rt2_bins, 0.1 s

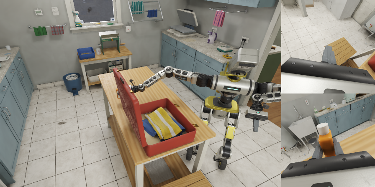R 238 -907 961, 38 -90 -21, -93 -37 -5, 31. L 440 130 1036, 82 1 -58, 1 -100 0, 0. Base. Camera 1387 -282 1818, -78 -28 -56, -34 94 -1

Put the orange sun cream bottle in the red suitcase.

0 126 140 136 136 124 124 189 128 128 128 128 128 128 255 128 128 128
